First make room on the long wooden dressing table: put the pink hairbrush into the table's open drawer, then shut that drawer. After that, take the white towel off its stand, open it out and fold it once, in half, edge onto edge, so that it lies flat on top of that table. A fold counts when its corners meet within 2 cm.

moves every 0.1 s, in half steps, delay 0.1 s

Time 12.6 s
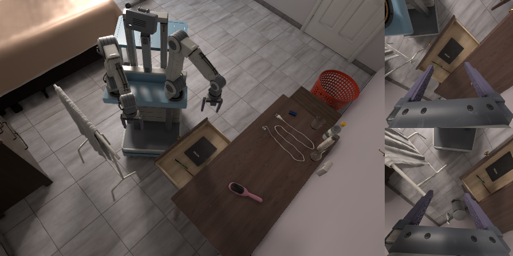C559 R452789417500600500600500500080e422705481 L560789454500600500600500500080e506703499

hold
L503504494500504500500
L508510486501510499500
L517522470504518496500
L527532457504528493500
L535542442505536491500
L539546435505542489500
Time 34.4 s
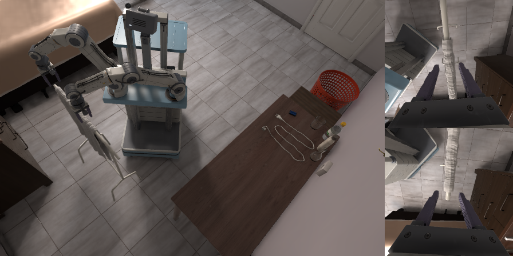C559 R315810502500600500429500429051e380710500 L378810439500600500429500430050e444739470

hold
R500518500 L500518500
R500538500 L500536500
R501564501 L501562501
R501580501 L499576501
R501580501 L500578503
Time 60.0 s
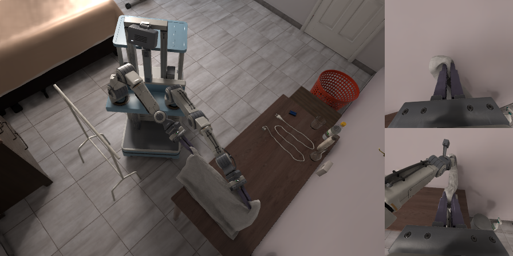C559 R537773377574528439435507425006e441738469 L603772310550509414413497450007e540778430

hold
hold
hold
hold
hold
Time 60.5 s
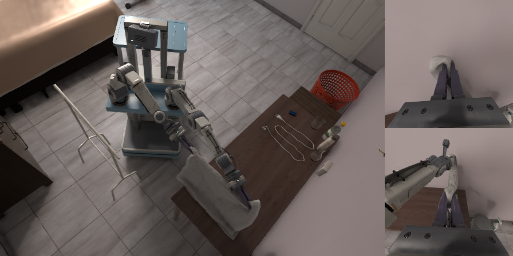C559 R537773377574528439435507425006e441738469 L603772310550509414413497450007e540778430

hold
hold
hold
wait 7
R493486502499500499500 L497490500
R484472502497502497500 L489476500499502499500
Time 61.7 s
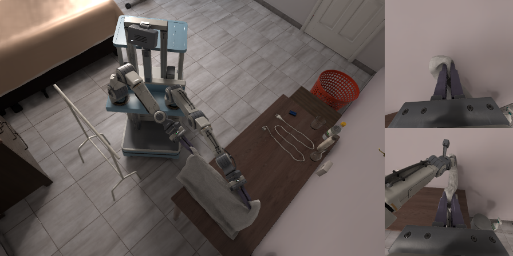C559 R537773377574528439435507425006e441738469 L603772310550509414413497450007e540778430

R473454502494504495500 L476456499
R462440503493504493500 L466444498496502499500
R449434499493506493500 L452438496496504499500
R435430494493508493500 L440438493496504499500
R422444487494512495500 L427448487497506500500
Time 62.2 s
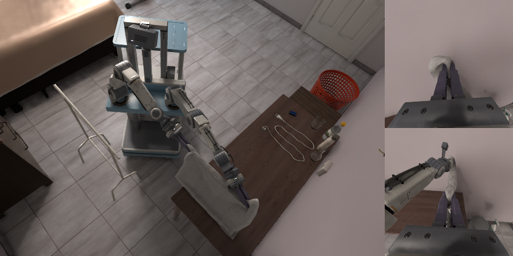C559 R530763376573523436433506426006e436734473 L596763309548507412412496452007e536774431

R413458479496514496500 L417464477499508499500
R407474473499516499500 L410478470500512500500
R403484469500518500500 L408490466500512500500
R401490468500518500500 L407496465499514499500
R401496468500520500500 L407500465499514499500
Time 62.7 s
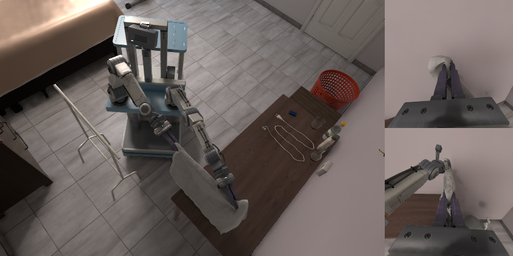C559 R514757372567521429427506432006e429732477 L580756305542507410410496457007e530772430

R404502468501518501500 L407508465499514499500
R407510467504518501500 L411516466500514500500
R414520469506516503500 L418528467501512501500
R421530470506516503500 L427536470503512500500
R430536472507514504500 L437542471503510500500
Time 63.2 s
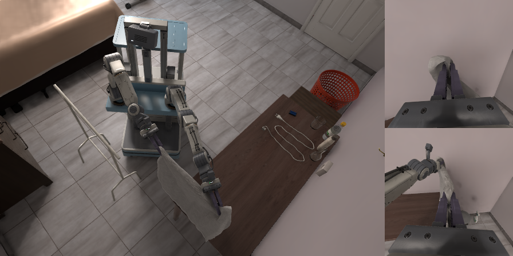C559 R495758365558523422419507442006e424730479 L561758298534507406406496466007e523773427

R438538475507514504500 L443544473503510500500
R450534480506512503500 L454538479503508500500
R461528486506508503500 L466532484503506500500
R476518491 L480522489
hold
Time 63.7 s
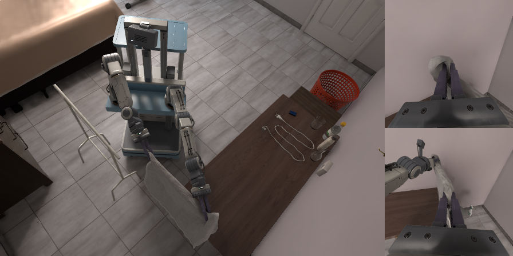C559 R483766360550528418414507450006e423730478 L549765293527509404404497472007e519776425

hold
L503502500
hold
hold
hold
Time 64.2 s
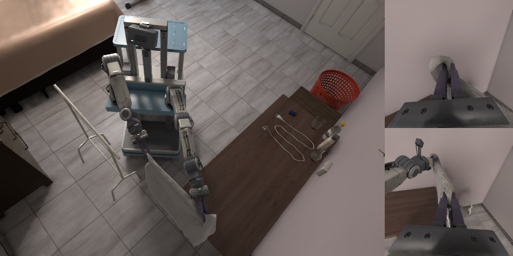C559 R482766360550529418414508450006e423730478 L548766293527509404404497473007e519776425

hold
hold
hold
hold
hold
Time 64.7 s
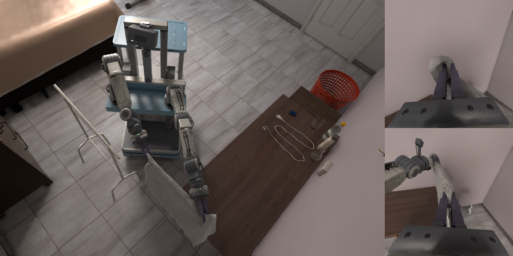C559 R482766360550529418414508450006e423730478 L548766293527509404404497473007e519776425

hold
hold
hold
hold
hold
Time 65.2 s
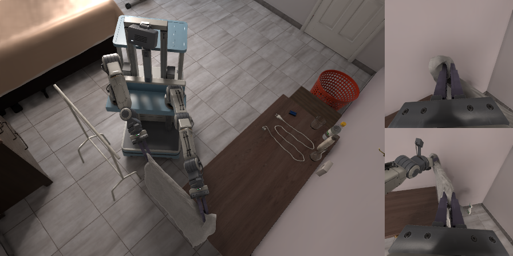C559 R482766360550529418414508450006e423730478 L548766293527509404404497473007e519776425

hold
hold
hold
R514498505499498499500 L519502504500498500500
R530500509499496499500 L534502507501494501500
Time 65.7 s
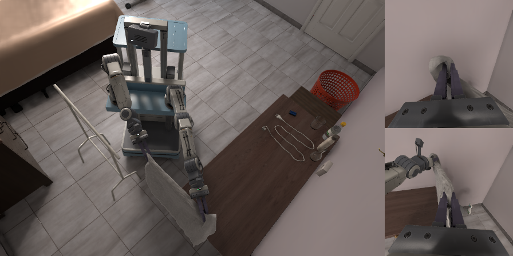C559 R482766360550529418414508450006e423730478 L548766293527509404404497473007e519776425

R553502514500490500500 L557504512501492501500
R567502516500488500500 L573504516503490500500
R577502520500486500500 L583506520501488499500
R583502523499484499500 L587506521501488499500
R587502524499484499500 L590506524500486500500
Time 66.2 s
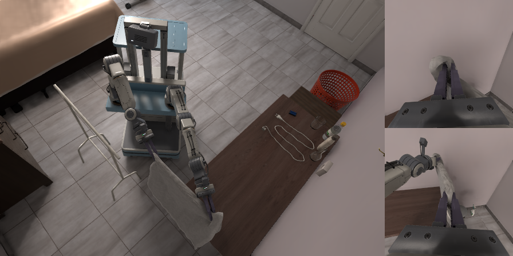C559 R492767362554529421416508446006e425731477 L558766295531510406405497468007e522776425

R587502524497484500500 L591506525499486499500
R587502527497484500500 L591504525499488499500
R587502527497484500500 L590504527499488499500
R586502528499484499500 L590506527499488499500
R587504530499482499500 L589506528499488499500
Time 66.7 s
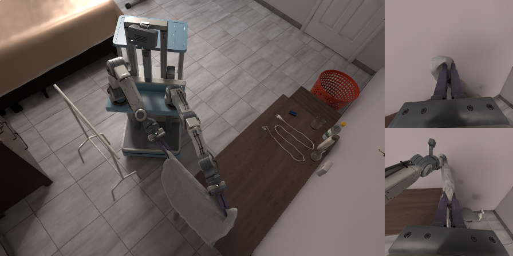C559 R508768367562528427422507437006e430733474 L575767300539510408408497461007e529776427

R586506531499484499500 L590508530499488499500
R583506531499484499500 L590510530499488499500
R582508533499484499500 L587512530499488499500
R576508530499486499500 L580512529499488499500
R565508528499488499500 L567510525
